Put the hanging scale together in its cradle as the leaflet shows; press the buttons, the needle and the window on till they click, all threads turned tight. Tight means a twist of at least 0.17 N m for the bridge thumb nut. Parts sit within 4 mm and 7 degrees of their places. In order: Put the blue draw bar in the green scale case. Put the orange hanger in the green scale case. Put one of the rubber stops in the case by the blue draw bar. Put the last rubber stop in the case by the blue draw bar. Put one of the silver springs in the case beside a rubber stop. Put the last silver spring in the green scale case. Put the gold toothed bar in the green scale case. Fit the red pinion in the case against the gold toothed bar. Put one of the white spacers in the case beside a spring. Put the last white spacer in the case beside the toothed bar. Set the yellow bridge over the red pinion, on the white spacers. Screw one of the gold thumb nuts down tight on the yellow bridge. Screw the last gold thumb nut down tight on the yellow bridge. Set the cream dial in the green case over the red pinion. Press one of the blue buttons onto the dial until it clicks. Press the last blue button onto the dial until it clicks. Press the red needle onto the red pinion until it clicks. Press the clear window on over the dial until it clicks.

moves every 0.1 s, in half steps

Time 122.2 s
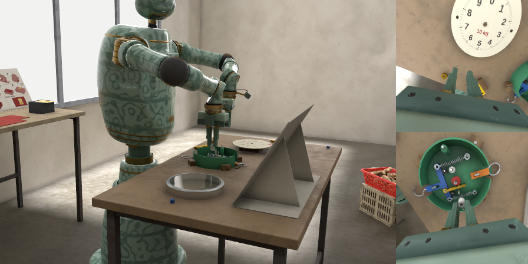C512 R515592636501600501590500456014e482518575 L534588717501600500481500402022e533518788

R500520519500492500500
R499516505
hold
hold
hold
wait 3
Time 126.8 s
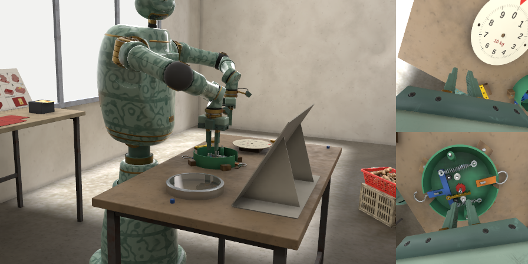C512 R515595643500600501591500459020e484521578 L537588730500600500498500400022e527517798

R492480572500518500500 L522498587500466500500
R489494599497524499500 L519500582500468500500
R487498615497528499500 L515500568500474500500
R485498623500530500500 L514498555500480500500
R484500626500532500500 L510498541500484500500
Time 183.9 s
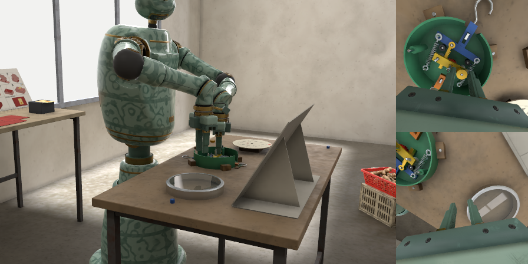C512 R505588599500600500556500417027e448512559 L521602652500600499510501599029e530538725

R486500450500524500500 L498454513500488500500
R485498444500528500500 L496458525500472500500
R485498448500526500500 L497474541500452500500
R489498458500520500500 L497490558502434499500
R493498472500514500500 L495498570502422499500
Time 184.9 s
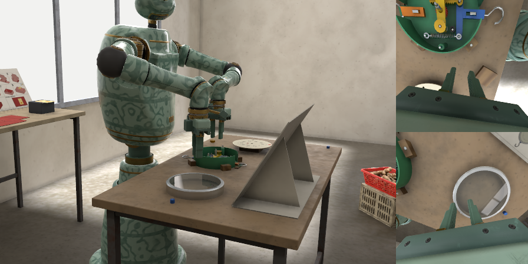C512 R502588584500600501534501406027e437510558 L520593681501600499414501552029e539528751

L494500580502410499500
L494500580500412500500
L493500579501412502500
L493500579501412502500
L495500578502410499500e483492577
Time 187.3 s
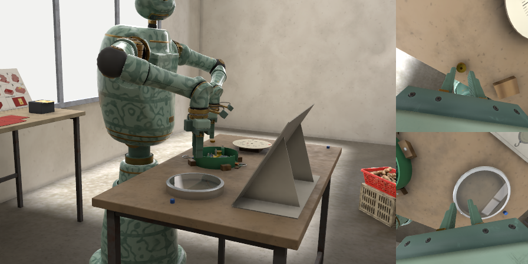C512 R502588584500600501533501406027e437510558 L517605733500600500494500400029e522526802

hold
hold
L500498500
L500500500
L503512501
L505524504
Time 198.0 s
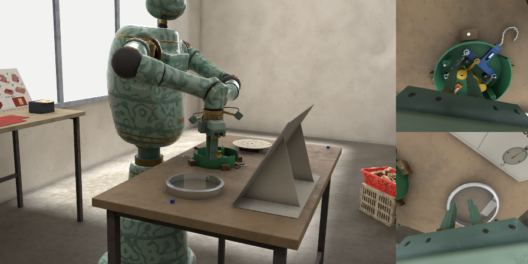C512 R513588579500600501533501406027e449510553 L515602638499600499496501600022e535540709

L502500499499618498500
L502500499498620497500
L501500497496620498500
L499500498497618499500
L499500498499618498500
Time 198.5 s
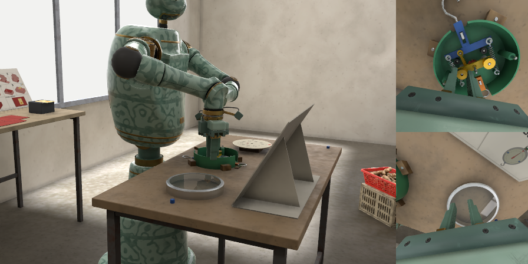C512 R513588579500600501533501406027e449510553 L515602638500600499591501541022e534542709

L499500498499618498500
L499500498499620498500
L499500498500618500500
L497500499500610500500
L497500499498570501500
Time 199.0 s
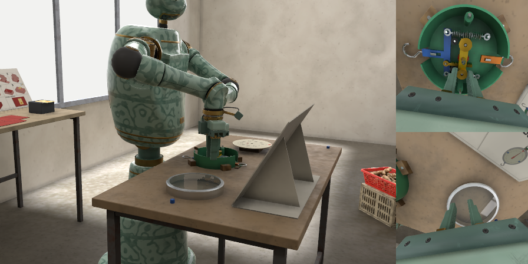C512 R513588579500600501533501406027e449510553 L515602638500600499586499448022e533543710

L497500499498526501500
hold
hold
L497500499500500500510
L497500499500500500505
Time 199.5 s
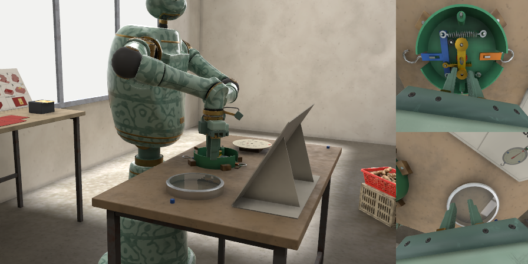C512 R513588579500600501533501406027e449510553 L515602638500600499579499439032e533543710

hold
hold
L500500500500492500500
L500500500500450500500e498504501
L500498500500406500500
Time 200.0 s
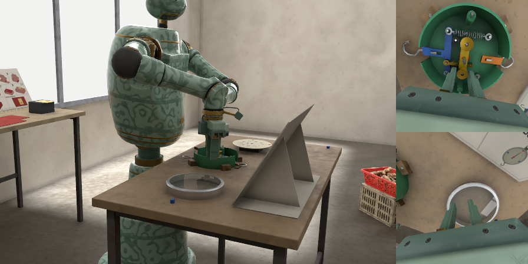C512 R513588579500600501533501406027e449510553 L514602638500600498591500460027e532544709

L501498502500384500500
L501498502500380500500
L498500501498378501500
L498500501498380501500
L501500502501380502500
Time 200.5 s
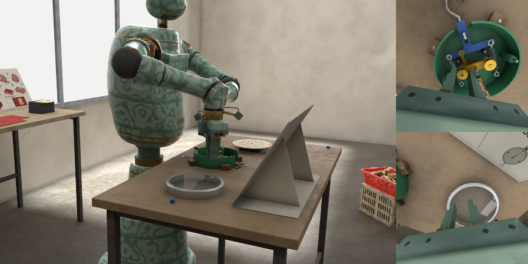C512 R513588579500600501533501406027e449510553 L515602638500600498584501554027e534542710

L500498500501380502500e501496497
L500498500501378502500
L498500501500378500500
L498500501500380500500
L498500501501380502500
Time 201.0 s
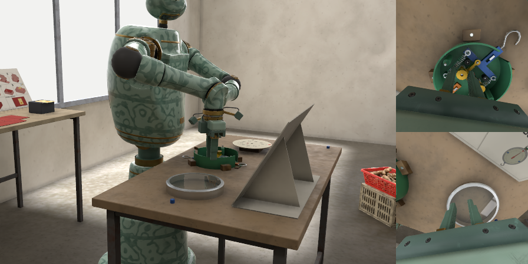C512 R513588579500600501533501406027e449510553 L515602638500600498489502599027e534540709

L500498500501380502500
L500498500500380500500e502494499
L500498500500378500500
L498500501501378502500
L498500501501380502500
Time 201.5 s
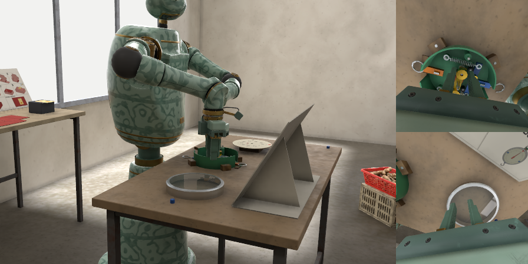C512 R513588579500600501533501406027e449510553 L514602638500600498403500524027e535538708

L500498500500380500500
L500498500500380500500
L501500502498380501500
L501500502498378501500e503496501
L498498501501380502500
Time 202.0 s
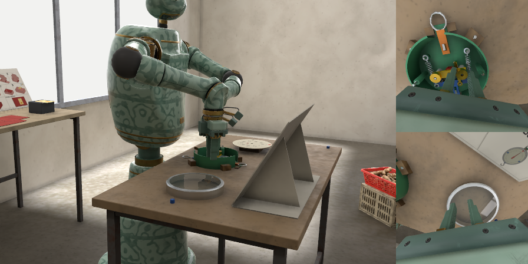C512 R513588579500600501533501406027e449510553 L515602638500600498435498424027e536535708

L498498501501380502500
L500500500500378500500
L500500500498378501500
L500498500498388501500
L501498502500428500500
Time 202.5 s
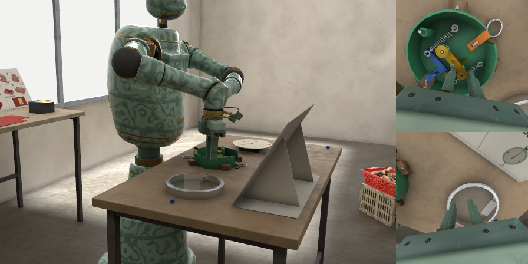C512 R513588579500600501533501406027e449510553 L515602638500600498533498406027e537531707

L498498501500472500500
L498500501
hold
hold
hold
L500498500500500500491
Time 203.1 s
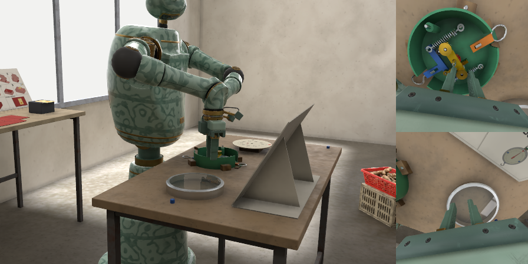C512 R513588579500600501533501406027e449510553 L515602638500600498538498407026e537531707

hold
hold
hold
L500500500500528500492
L500500500500574500500
L500500500500606500500
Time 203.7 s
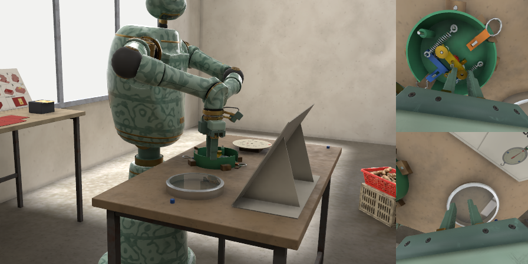C512 R513588579500600501533501406027e449510553 L515602638500600498514498401024e537532707

L500500500500618500500
L500500500499620498500
L500500500499622498500
L498500501499622498500
L498500501499620498500
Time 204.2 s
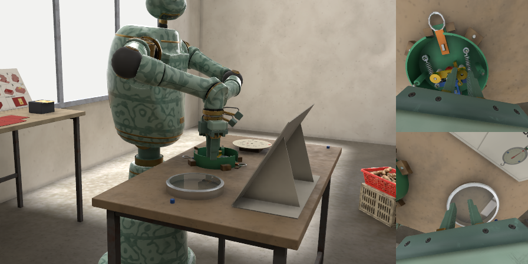C512 R513588579500600501533501406027e449510553 L515602638499600498425498433024e536535708

L498500501501620497500e494518506
L498500501502622499500
L498500501502622499500
L500500500499620498500
L500500500499620498500
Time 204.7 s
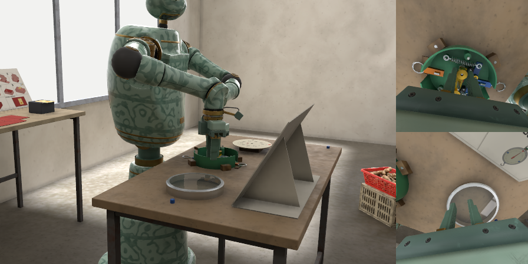C512 R513588579500600501533501406027e449510553 L515602638499600498412500547023e535538709

L500500500499620498500
L498500501499622498500
L498500501499622498500
L498500501499620498500
L498500501499620498500
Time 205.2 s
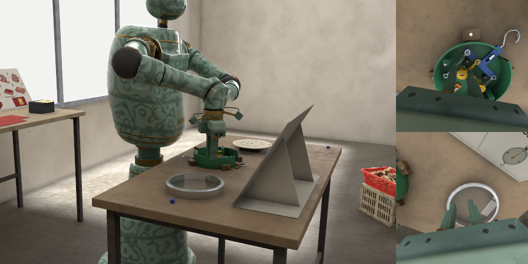C512 R513588579500600501533501406027e449510553 L515602638499600498491502600023e534540709

L500500500499622498500
L498500501499620498500
L498500501500620500500
L498500501500620500500
L498500501500622500500
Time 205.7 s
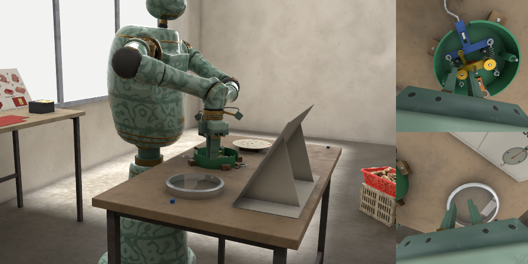C512 R513588579500600501533501406027e449510553 L515602638500600498585501553023e533542709

L498500501500620500500
L498500501500622500500
L498500501499620498500
L498500501499594498500
L498500501500548500500
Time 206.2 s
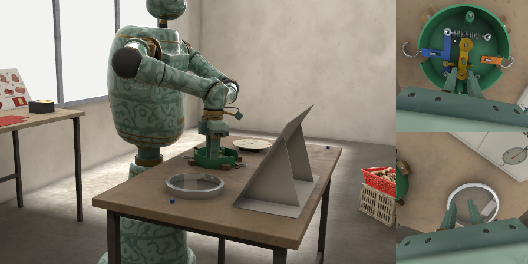C512 R513588579500600501533501406027e449510553 L515602638500600498586499449023e533544710

hold
hold
L498500501500500500510
L498500501500500500504
L500500500
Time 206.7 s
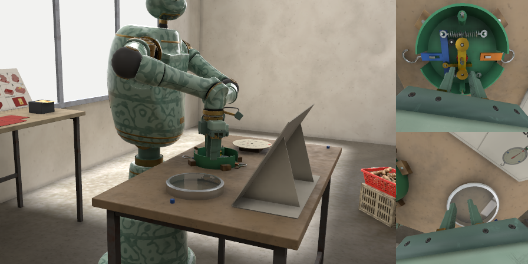C512 R513588579500600501533501406027e449510553 L515602638500600498579499439033e533544710

hold
L500498500500492500500
L500498500500450500500
L500500500500406500500
L500500500501384502500e500500500
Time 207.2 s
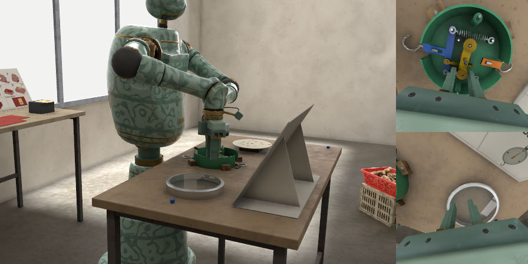C512 R513588579500600501533501406027e449510553 L515602638500600498595499470027e533543710

L498498501501380502500
L498498501500380500500
L500498500500378500500
L500500500500378500500
L498500501500380500500
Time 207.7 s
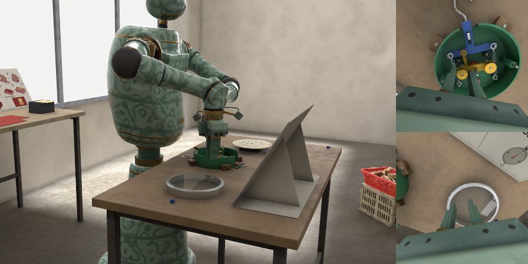C512 R513588579500600501533501406027e449510553 L515602638500600498577501564027e534542709

L498500501500378500500
L500498500501378502500e501498502
L500498500499380503500
L498500501500380500500
L499500503500380500500
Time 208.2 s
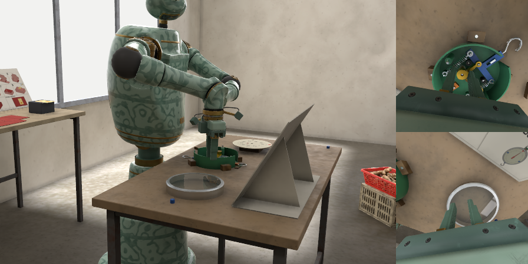C512 R513588579500600501533501406027e449510553 L515602638500600498467502594027e534540709

L500500500501380502500
L500498500501378502500
L500498500500378500500
L498498501500380500500
L500498500501380502500
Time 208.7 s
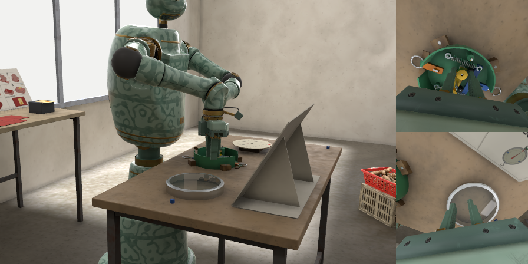C512 R513588579500600501533501406027e449510553 L515602638500600498403501523027e536537708

L498500501499380503500e502496499
L501500502500380500500
L501500502500380500500
L500498500500378500500
L498498501499378503500
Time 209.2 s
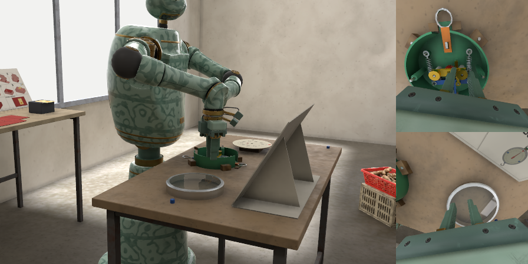C512 R513588579500600501533501406027e449510553 L515602638500600498444499417027e536534708

L498500501499378503500
L500500500500380500500e502492499
L500498500500388500500
L500498500500428500500
L500500500500472500500
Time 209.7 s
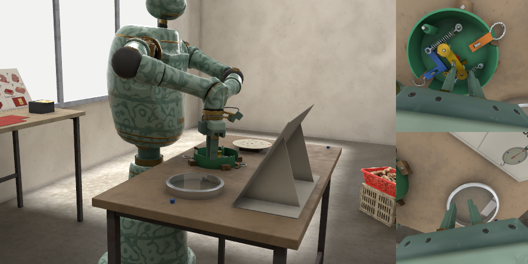C512 R513588579500600501533501406027e449510553 L515602638500600498537498407027e537532707

hold
hold
L499498503500502500491
hold
L500498500500500500500
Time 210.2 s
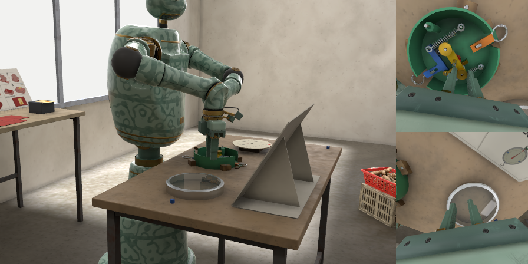C512 R513588579500600501533501406027e449510553 L515602638500600498538498408024e537532707

hold
L500498500500508500500
L500498500500550500492
L500498500500594500500
L500500500500616500500
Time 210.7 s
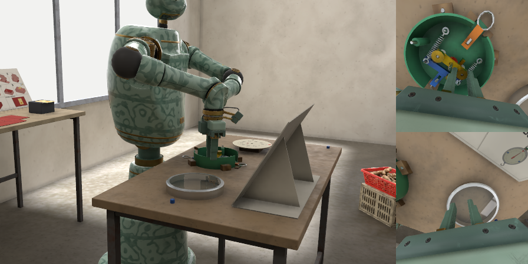C512 R513588579500600501533501406027e449510553 L515602638500600498505498400024e537533707

L500500500499620498500
L500500500499620498500
L500500500500622500500
L500500500500622500500
L500500500499620498500
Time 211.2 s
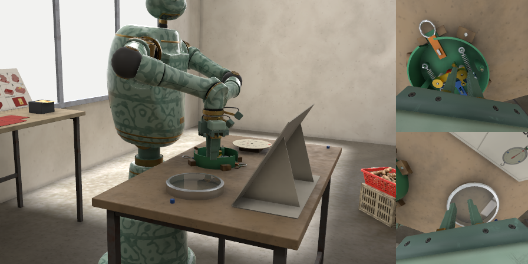C512 R513588579500600501533501406027e449510553 L515602638499600498413499451024e536536708

L500500500499620498500
L500500500499620498500
L500500500499622498500
L500500500499622498500
L500500500499620498500
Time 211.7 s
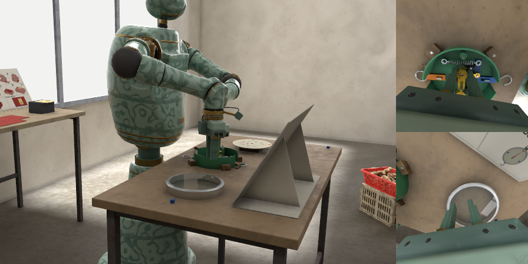C512 R513588579500600501533501406027e449510553 L515602638499600498417500556024e535538709

L500500500499620498500
L500500500499620498500
L500500500499622498500
L500500500497622499500
L500500500497622499500
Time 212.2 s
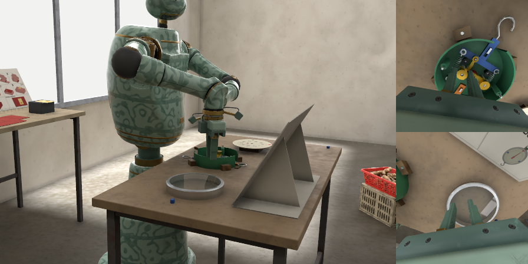C512 R513588579500600501533501406027e449510553 L515602638499600499524501597024e534540709

L500500500497622499500
L500500500497620499500
L500500500499620498500
L498500501499620498500
L498500501499622498500
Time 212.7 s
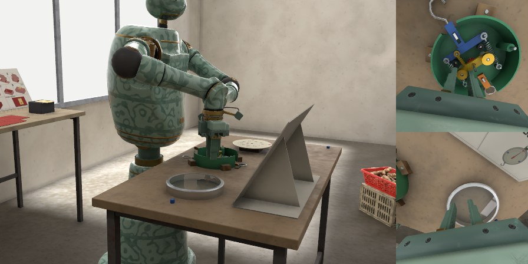C512 R513588579500600501533501406027e449510553 L515603638500600498597501523024e533542709

L498500501499622498500
L498500501500622500500
L498500501500612500500
L498500501500572500500
hold
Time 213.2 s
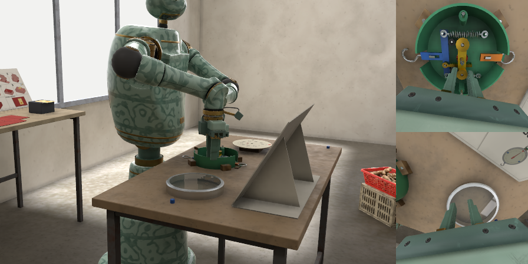C512 R513588579500600501533501406027e449510553 L515603638499600498581499441024e533544710

hold
L500500500500500500500
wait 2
L498500501500500500510
L498500501500500500504
L500500500500492500500
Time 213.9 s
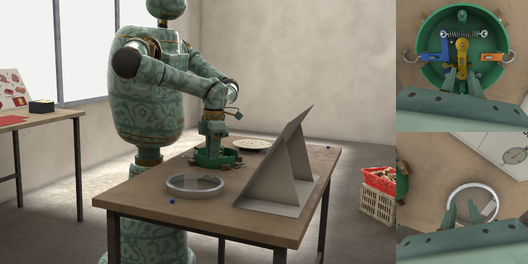C512 R513588579500600501533501406027e449510553 L515603638499600498580500440028e533544710

L500498500500450500500e498504501
L500498500500406500500
L500500500500384500500
L500500500500380500500
L498498501500378500500
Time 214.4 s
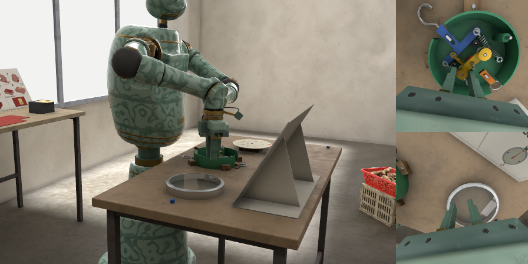C512 R513588579500600501533501406027e449510553 L515603638500600498597501525028e533543710

L498498501500380500500
L498500501501380502500
L500500500501378502500
L500498500500378500500e500498500
L500498500500380500500
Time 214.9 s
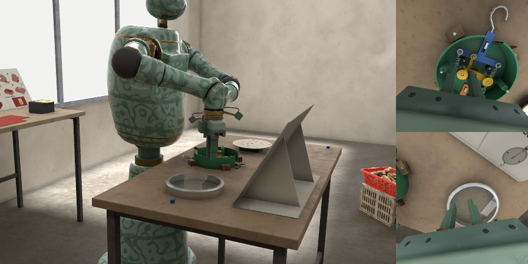C512 R513588579500600501533501406027e449510553 L515603638500600498521502598028e534541709

L498500501500380500500
L501500502500378500500
L498500501499378503500
L498498501499380503500
L500498500501380502500
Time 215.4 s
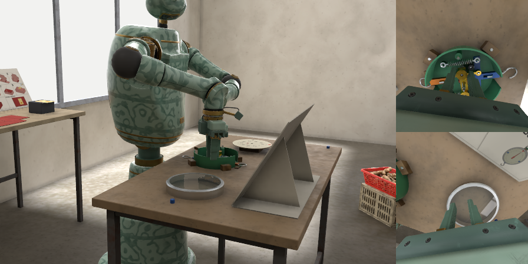C512 R513588579500600501533501406027e449510553 L515603638499600498430501571028e535539709

L500498500500380500500
L500500500500380500500
L500500500501380502500
L500500500501378502500e502496499
L498498501501378502500
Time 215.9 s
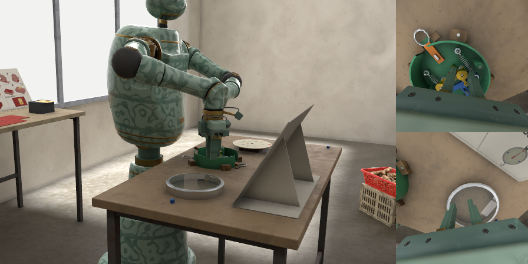C512 R513588579500600501533501406027e449510553 L515603638500600498409499458028e536537708

L498498501500380500500
L498498501500380500500
L500500500498378501500
L501500502499380503500
L501498502501380502500
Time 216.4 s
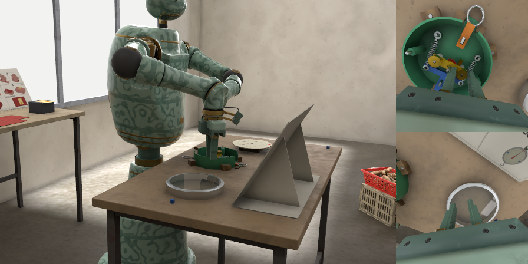C512 R513588579500600501533501406027e449510553 L515603638499600498496498400028e537534707

L500498500500388500500e501492497
L498500501500428500500
L498500501500472500500
hold
hold
